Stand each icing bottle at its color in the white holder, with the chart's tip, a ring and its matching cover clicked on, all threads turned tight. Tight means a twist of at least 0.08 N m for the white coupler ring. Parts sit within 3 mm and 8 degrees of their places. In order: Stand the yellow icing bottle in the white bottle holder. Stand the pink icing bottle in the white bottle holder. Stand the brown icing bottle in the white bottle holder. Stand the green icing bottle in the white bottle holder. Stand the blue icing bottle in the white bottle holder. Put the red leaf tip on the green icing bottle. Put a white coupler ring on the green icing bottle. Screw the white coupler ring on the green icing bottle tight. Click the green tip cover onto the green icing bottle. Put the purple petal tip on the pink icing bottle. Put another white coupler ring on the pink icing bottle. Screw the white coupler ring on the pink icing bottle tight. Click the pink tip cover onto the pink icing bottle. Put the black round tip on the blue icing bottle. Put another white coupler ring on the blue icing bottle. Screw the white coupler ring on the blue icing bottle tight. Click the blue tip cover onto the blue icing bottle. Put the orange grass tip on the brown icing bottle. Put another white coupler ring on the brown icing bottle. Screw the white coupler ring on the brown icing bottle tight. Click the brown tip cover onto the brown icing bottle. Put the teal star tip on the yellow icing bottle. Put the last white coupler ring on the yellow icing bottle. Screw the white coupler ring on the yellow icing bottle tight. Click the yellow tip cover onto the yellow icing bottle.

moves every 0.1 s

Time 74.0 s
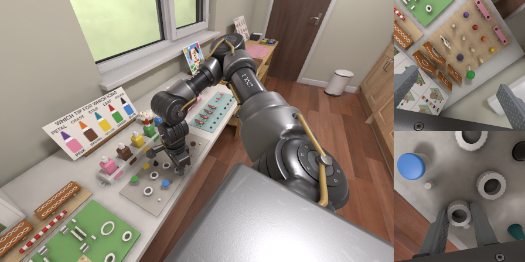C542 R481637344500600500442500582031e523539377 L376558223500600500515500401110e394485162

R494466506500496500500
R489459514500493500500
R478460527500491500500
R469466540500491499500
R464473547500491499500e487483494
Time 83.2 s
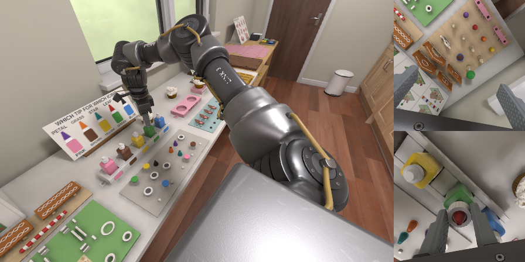C542 R443615392500600500454500589031e498529367 L376559223500600500515500401110e394485162

R500501500500566500500
R500501500500567500500e502506502
R501501500500567500500
R501501499500567500500e501499500
R500501499500567500500e501500500
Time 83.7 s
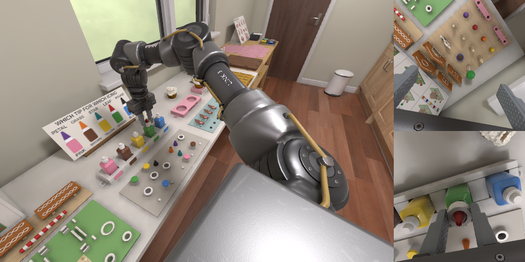C542 R443615392500600500563500578031e498532368 L376559223500600500515500401110e394485162

R500501499500567500500
R500501499500568500500e500501500
R500501500499567500500
R500501500499567500500e501500500
R500501500500567500500e500497499
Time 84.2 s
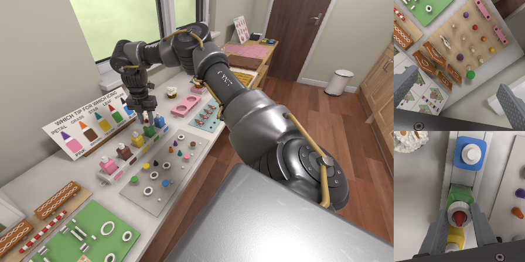C542 R443615392500600500600500491031e498532369 L376558223500600500515500401110e394485162

R500501499500567500500
R500501499500567500500e500500500
R500501500500567500500e500501500
R500501500500567500500e499498499
R500501500500567500500e499500500
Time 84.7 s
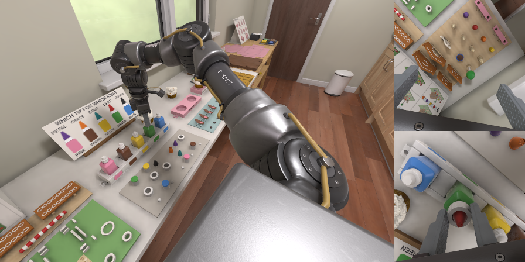C542 R443615392500600500527500404031e498532368 L376558223500600500515500401110e394485162

R500501500500567500500e500500500
R500501500500567500500e499501500
R500501500500567500500e500501500
R499501500500567500500e500502500
R500501500500554500500
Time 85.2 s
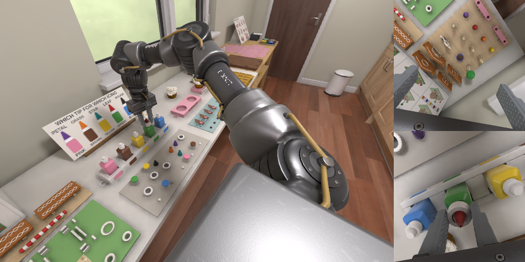C542 R443616392500600500427500432031e498532368 L376558223500600500515500401110e394485162

R500501500499531500500
hold
hold
hold
R500500500500500500510
R500500500500500500509
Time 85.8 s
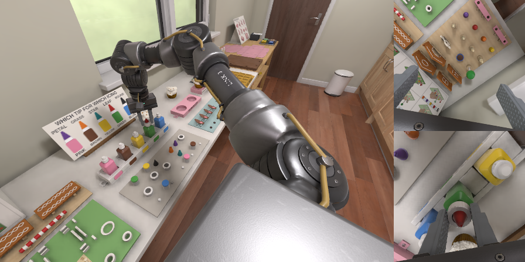C542 R443616392500600500411500454031e498533369 L376558223500600500515500401110e394485162

hold
hold
R500500500500496500500
R500500500500476500500
R500500500500453500500e499490497
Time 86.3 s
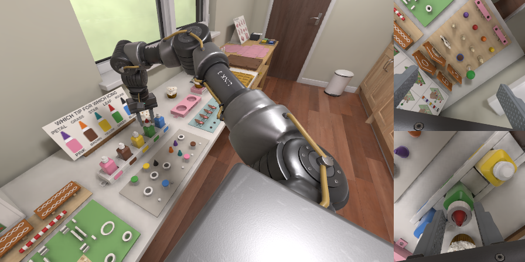C542 R444616392500600500416500446040e498532368 L376558223500600500515500401110e394485162

R499500500500437501500
R500499500500434501500
R500500499500433500500
R500500500500433500500e499495497
R500500500500434500500e499499499
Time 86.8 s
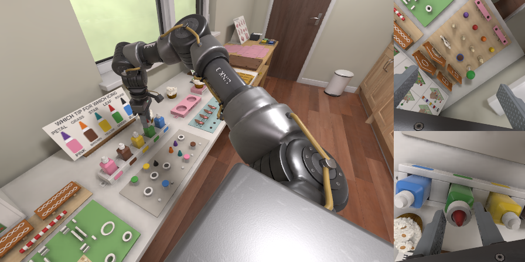C542 R443616392500600500507500400040e497528367 L376559223500600500515500401110e394485162

R500500500500434500500e500501500
R500499500500433500500e500500500
R500500500500432500500
R500500500500432500500e501500500
R500500500500433500500e502502501
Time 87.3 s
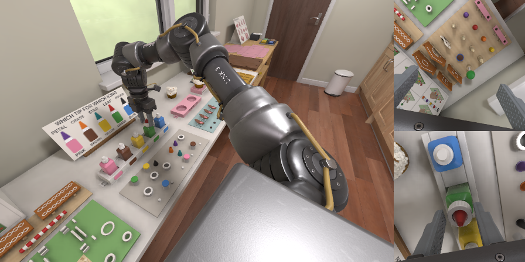C542 R443616392500600500592499460040e497528367 L376558223500600500515500401110e394485162

R500500500500434501500
R500500500500433501500e501500501
R500500500500433500500e501501500
R501500500500433500500
R500500500500433500500e500501500
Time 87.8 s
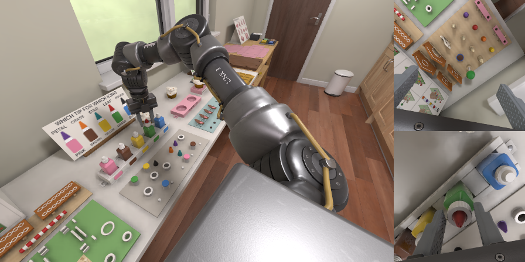C542 R443616392500600500578500563040e497528367 L376558223500600500515500401110e394485162

R500499500500434500500e501502501
R500500500500434500500
R500500500500433500500e501500500
R500499500500433500500
R500500500500437500486e502502501
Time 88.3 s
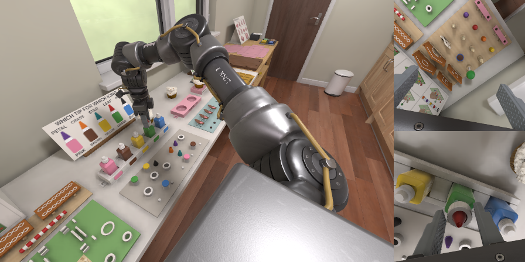C542 R443616392500600500481500598040e497528367 L376558223500600500515500401110e394485162

R500500500500457500500
R500500500500480500500
R500500500
hold
hold
R500500500500504500500
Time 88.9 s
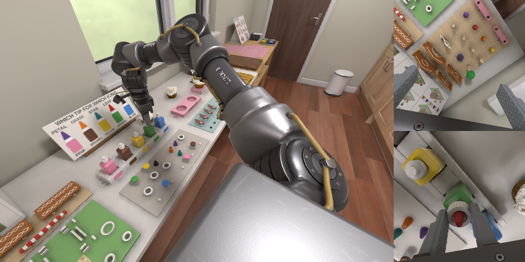C542 R443616392500600500445500584030e497528367 L376558223500600500515500401110e394485162

R500500500500524500500
R500500500500547500500
R500500500500563501500
R500500500500567501500
R500500500500567501500e502506503
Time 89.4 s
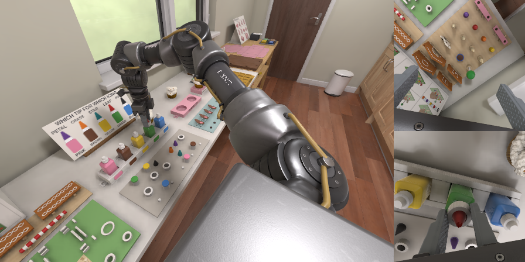C542 R443616392500600500503500600030e498532368 L376558223500600500515500401110e394485162

R500500500500566500500e501500500
R500500499500567500500e499497499
R500500499500567500500e499497499
R500500500500567500500
R500500500500567500500e500501500
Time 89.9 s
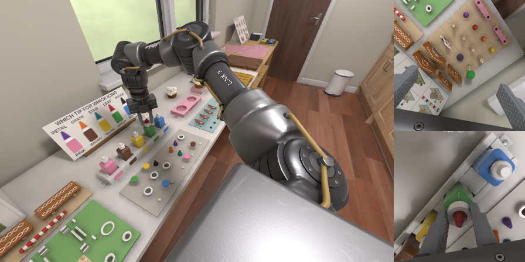C542 R443616392500600500594500534030e498532368 L376558223500600500515500401110e394485162

R500500500500568500500e500500500
R500500499500568500500
R500500499500567500500e500500500
R500500500500566500500e500498499
R500500500500567500500e500498499
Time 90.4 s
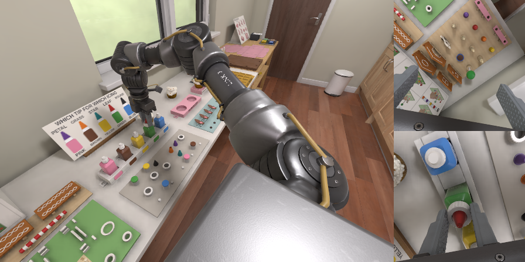C542 R443616392500600500580500440030e498532368 L376559223500600500515500401110e394485162

R500500500500567500500e500500500
R500500500500568500500e502502501
R500500500500567500500e501500500
R500500500500567500500e501500500
R500500500500566500500e501500500
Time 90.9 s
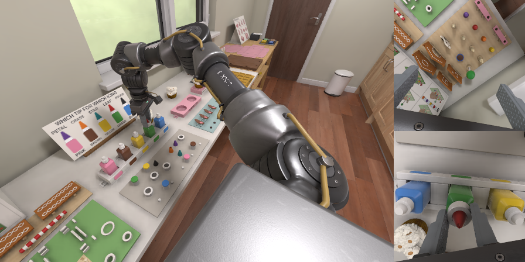C542 R443616392500600500473500404030e498532368 L376558223500600500515500401110e394485162

R500500500500566500500e501500500
R500500500500563500500
R500500500500543500500e502502501
R500500500500520500500
hold
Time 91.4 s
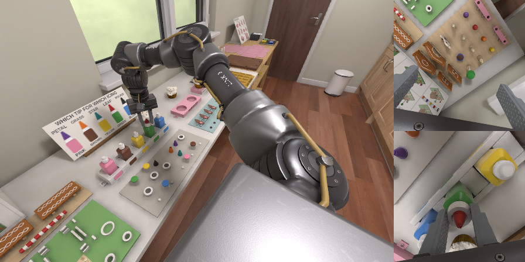C542 R444617392500600500411500454030e498533369 L376558223500600500515500401110e394485162

hold
hold
R500499500500500500510
hold
hold
hold
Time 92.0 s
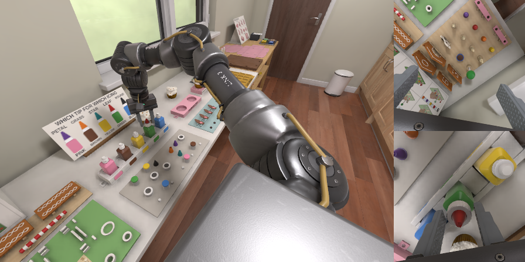C542 R443617392500600500411500454040e498533369 L376559223500600500515500401110e394485162

R500500499500487500500
R500500500500463500500
R500500500500443500500e499489496
R500500500500434500500
R500500500500433500500
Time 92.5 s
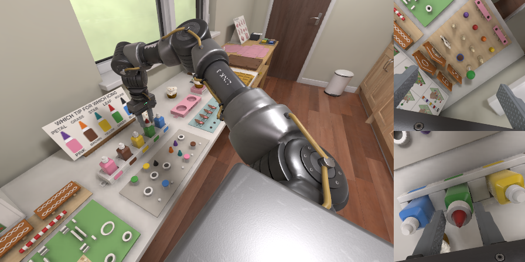C542 R443616392500600500454500411040e498530367 L376558223500600500515500401110e394485162

R500500499500433500500
R500500500500433500500e501498500
R500500500500433500500e502503502
R500500500500433500500
R500500500500433500500e500500500
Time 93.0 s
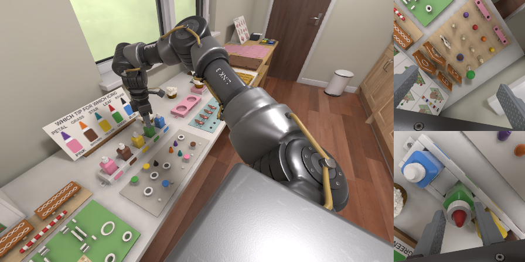C542 R443617392500600500548500412040e497529367 L376559223500600500515500401110e394485162

R500499500500433500500
R501500500500433500500e500500500
R500500500500433500500e500501500
R500500500500432500500e501505502
R500500500500433500500
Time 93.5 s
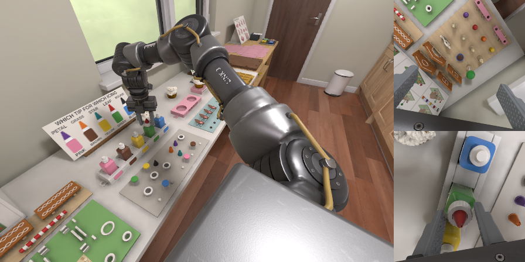C542 R443616392500600500599500513040e497529367 L376558223500600500515500401110e394485162

R500500500500432500500e500500500
R500500500500432500500e501500500
R500499500500433500500
R500499500500433500500e500499500
R500500500500433500500e502502501
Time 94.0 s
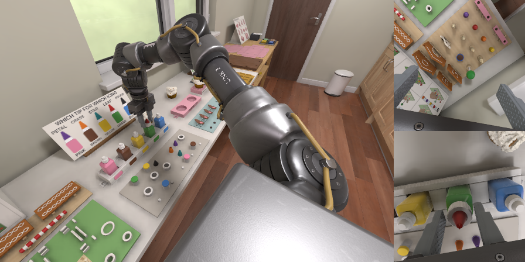C542 R443616392500600500543500590040e497528367 L376558223500600500515500401110e394485162

R501501500500432500500
R500500500500433500500e500500500
R500499499500433500500e500500500
R500500499500433500500
R500500500500445500483
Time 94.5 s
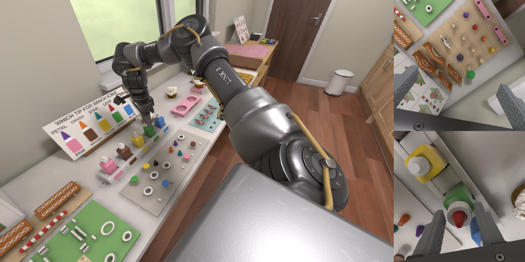C542 R443616392500600500431500572040e498528367 L376558223500600500515500401110e394485162

R500499500500469500500
hold
hold
hold
hold
R500500500500512500500
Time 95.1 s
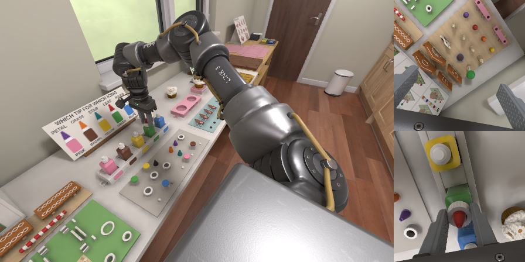C542 R443616392500600500414500551030e497526366 L376558223500600500515500401110e394485162

R500500500500534500500
R500500500500552500500
R500500500500561500500
R500500500500562500500
R500500500500562500500
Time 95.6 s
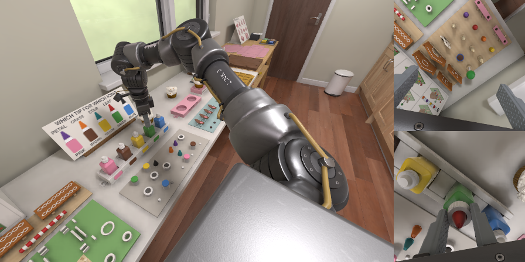C542 R443616392500600500473500596030e498531368 L376558223500600500515500401110e394485162

R500500500500562500500e502505502
R500500500500562500500e500500500
R500500499500563500500
R500500499500562500500e501500500
R500500499500562500500e501499500
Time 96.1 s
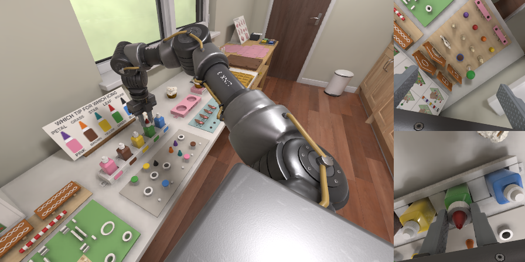C542 R443617392500600500568500574030e498533369 L376558223500600500515500401110e394485162

R500500500500562500500e499498499
R500500499500563500500e500499500
R500500499500562500500
R500500499500562501500e501500501
R500500500500562501500
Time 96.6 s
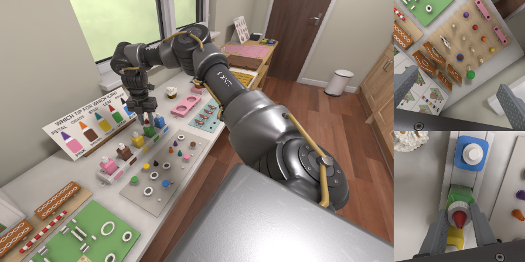C542 R443617392500600500598500482030e498533369 L376559223500600500515500401110e394485162

R500500500500563501500e500499500
R500500500500562500500e499499499
R499500500500562500500e500498499
R499500500500562500500e500501500
R500500500500557501500e501500501
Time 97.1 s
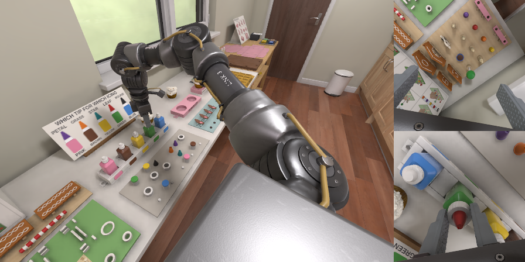C542 R443617392501600500546500411030e498533369 L376558223500600500515500401110e394485162

R500500500500549501500
R500500500500542500500e502499500
R500500500500540500500
R500500500500540500500e498498499
R500500500500540500500
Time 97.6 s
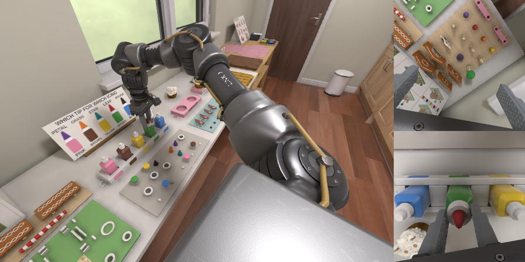C542 R443617392500600500473500404032e498533369 L376558223500600500515500401110e394485162

R500500499500531500500e499497499
R500500499500518500500
hold
hold
hold
R500500499499499500500
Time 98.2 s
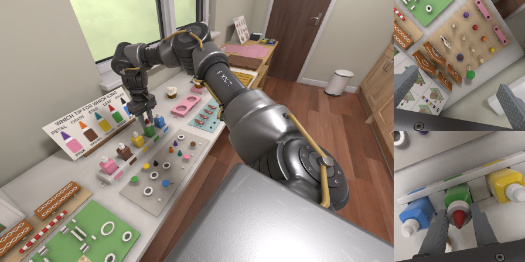C542 R443617392500600500442500419031e498532368 L376559223500600500515500401110e394485162

R500500499500497500500
R500500499500496500500
R500500500500496500510
R500500500
hold
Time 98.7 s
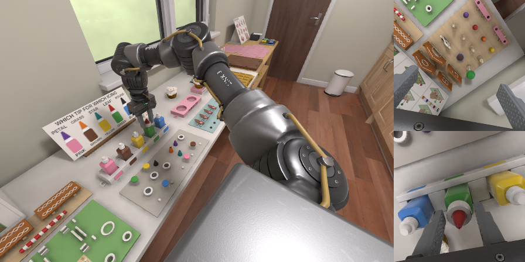C542 R443617392500600500446500416041e498532368 L376559223500600500515500401110e394485162

hold
R500498500
R500491500
R500480500500499500500
R500467499500496500500
R500459495500492500493e502469490
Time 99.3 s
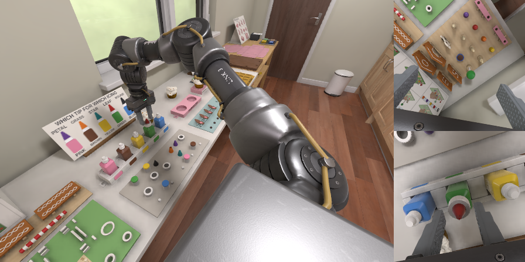C542 R443611392500600500447500415041e498529367 L376559223500600500515500401110e394485162

R500465481500483500500e506467490
R500479465500476500500e510473494
R499499450500473500500
R498513444499474500500
R498522442499475500500
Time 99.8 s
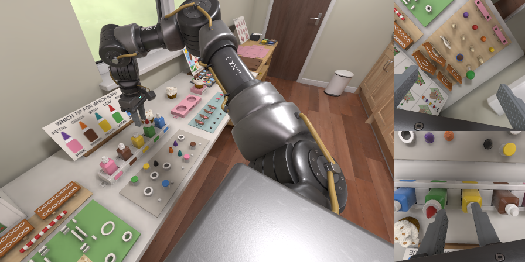C542 R443604376500600500480500402034e502519366 L376559223500600500515500401110e393485162

R498523441499476500500
R498523440500476500500e489504497
R498523440500476500500e483504494
R498522440500476500500e479505492
R498522442499477500500e476508491
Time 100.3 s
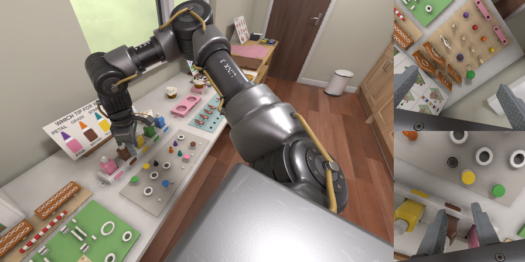C542 R442613351500600501516501401034e496521364 L376559223500600500515500401110e394485162

R498523451499479500500
R498523462499481500500
R499522478500485500500
R500518489500490500500
R501511498
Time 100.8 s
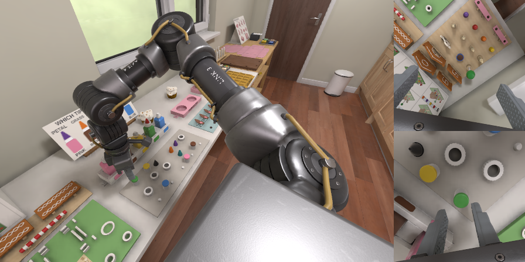C542 R441624332500600500545500411034e487527361 L376558223500600500515500401110e394485162

R501505500499498500500
hold
R500500500
hold
R500503500
R502508499
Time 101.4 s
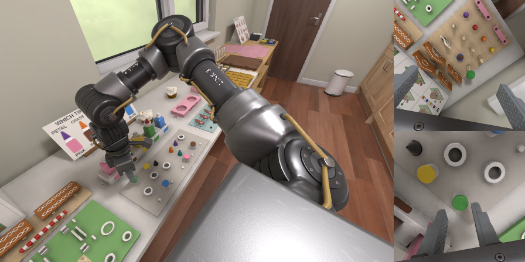C542 R441626332500600500548500412034e487528361 L376558223500600500515500401110e394485162

R503515499
R502519500
R501520500
R500517500
R500511500
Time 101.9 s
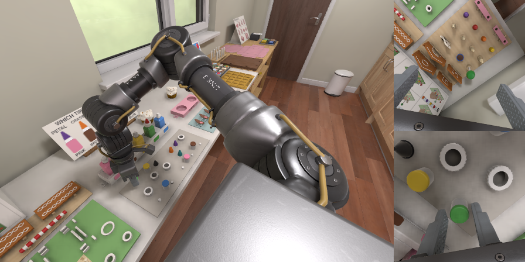C542 R442634331500600499548500412034e485534362 L376558223500600500515500401110e394485162

R501505500
hold
hold
R500500500501500500480
Re497496497
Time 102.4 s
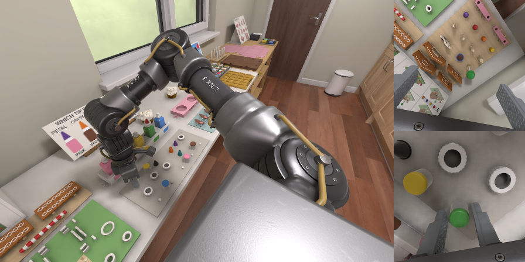C542 R442635331500600500548500412034e485535362 L376558223500600500515500401110e394485162

hold
hold
hold
hold
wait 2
R500491500
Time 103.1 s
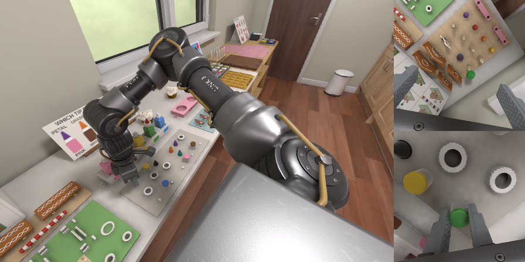C542 R442636331500600500548500412024e484534361 L376558223500600500515500401110e394485162

R500481502
R500471513
R501468527
R501467543
R502470552
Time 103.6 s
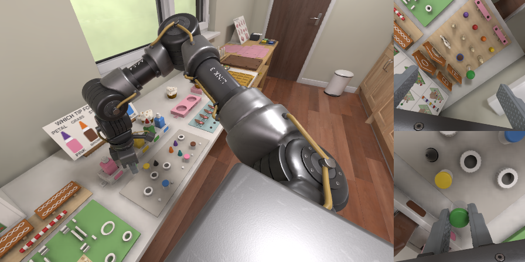C542 R442623340500600500548500412024e492526364 L376559223500600500515500401110e394485162

R502472557e525483506
R502472557e520484503
R501471557e516485501
R501472557e511489500
R501472557e505489497
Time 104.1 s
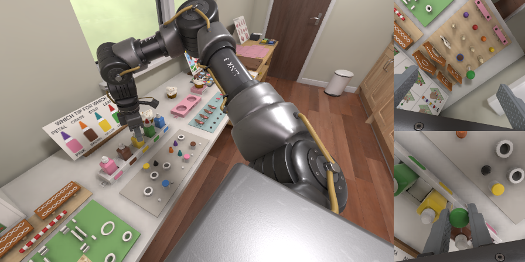C542 R443610367500600500548500412024e501519365 L376558223500600500515500401110e394485162

R501473557e499490495
R501475554e493491493
R501481548
R501495533
R500508518
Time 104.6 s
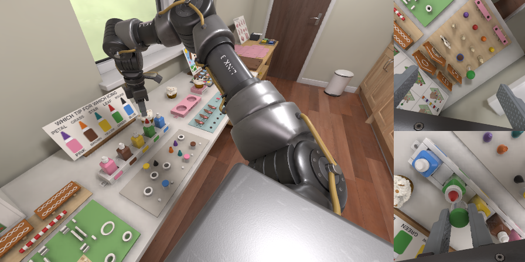C542 R443600391500600500548500412024e499517363 L376558223500600500515500401110e394485162

R500511506
R500506502500500500500
hold
hold
hold
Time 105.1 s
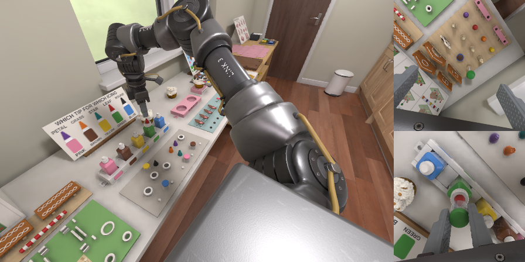C542 R443603392500600500548500412024e498519363 L376558223500600500515500401110e394485162

hold
R500506500
R501511500
R501516500
R500516500e501515507
R500515499
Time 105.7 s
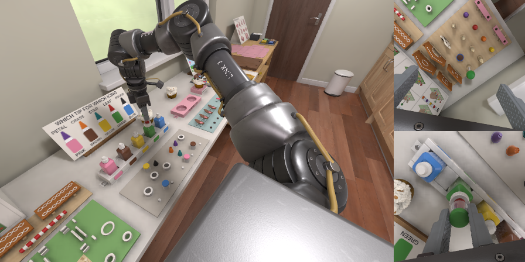C542 R444608392500600500548500412024e498522365 L376558223500600500515500401110e394485162

R500512500
R501510500
R500508500
R501511500
R501514500
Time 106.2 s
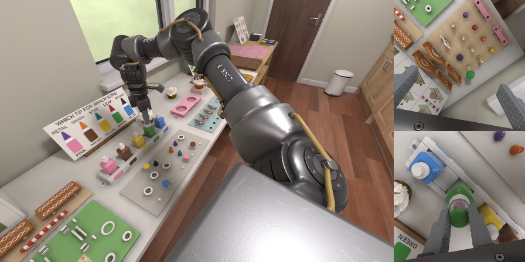C542 R443611393499600501547501412024e498525367 L376559223500600500515500401110e393485163

hold
hold
R501510500
R501506500
R501503500
R501500500499500499512
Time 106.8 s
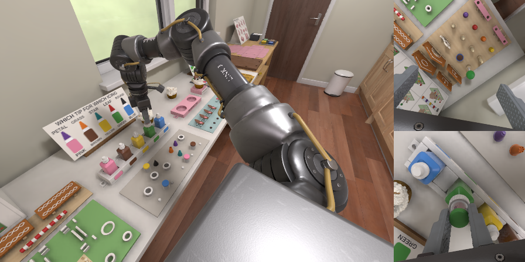C542 R443611393500600501547501412024e498525367 L376559223500600500515500401110e393485163

hold
hold
R500499499
R499497499
R499490500
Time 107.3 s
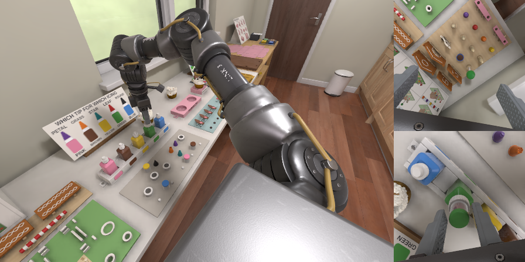C542 R444611392500600500547500412036e498525366 L376559223500600500515500401110e394485162

R500481500500499500500
R503471500500492500500
R508469497500484500491
R520482492500474500500
R534501487500467500500
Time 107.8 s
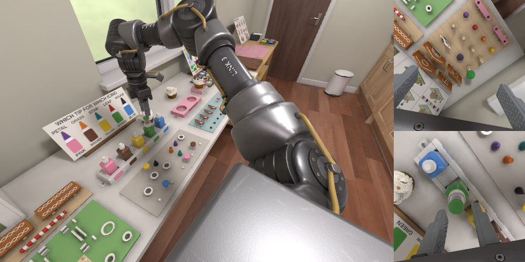C542 R446600391500600500563500422027e502518365 L376559223500600500515500401110e394485162

R546521484500465500500
R549531483500466500500
R549537482499467500500e550519518
R544537483499469500500e545527517
R533537487499472500500e533529514
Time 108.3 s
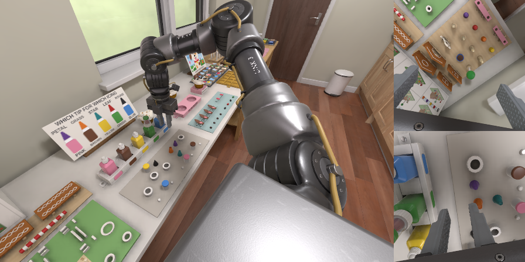C542 R466612384500600500593500462027e525523373 L376559223500600500515500401110e393485162

R522535492500476500500
R510529496500482500500e507520506
R504521498500488500500e503518505
R500511499e501512503
Re501507502
